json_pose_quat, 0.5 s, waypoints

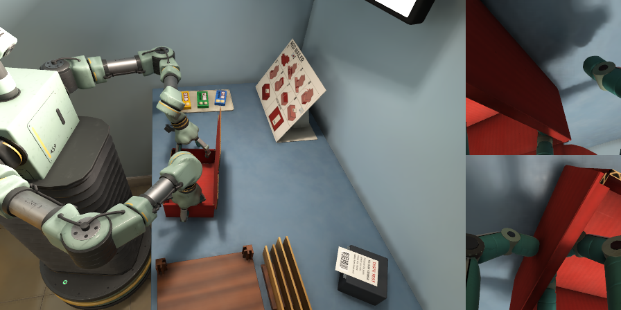R 525 -133 38, -5 5 -100, 6 100 4, 9, tips 0 -13 133, 9 8 133, -9 10 132. L 529 117 49, 34 -2 -94, -5 100 -4, 81, tips 0 51 147, 46 -20 147, -39 -20 147. Base. Camera 651 -631 870, 1 67 -74, 100 4 5
{"right": {"position": [0.525, -0.133, 0.038], "rotation": [0.023, -0.030, -0.999, -0.022], "gripper": 0.009, "thumb": [0.000, -0.013, 0.133], "index": [0.009, 0.008, 0.133], "middle": [-0.009, 0.010, 0.132]}, "left": {"position": [0.529, 0.117, 0.049], "rotation": [0.174, -0.026, 0.984, -0.015], "gripper": 0.081, "thumb": [0.000, 0.051, 0.147], "index": [0.046, -0.020, 0.147], "middle": [-0.039, -0.020, 0.147]}, "base": [0.000, 0.000, 0.000]}

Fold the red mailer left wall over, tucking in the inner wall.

{"right": {"position": [0.525, -0.133, 0.037], "rotation": [0.024, -0.032, -0.999, -0.022], "thumb": [0.000, -0.010, 0.132], "index": [0.012, 0.001, 0.132], "middle": [-0.015, -0.001, 0.133]}, "left": {"position": [0.529, 0.117, 0.048], "rotation": [0.172, -0.031, 0.984, -0.015], "gripper": 0.086, "index": [0.048, -0.018, 0.146], "middle": [-0.047, -0.022, 0.146]}, "base": [0.000, 0.000, -0.001]}
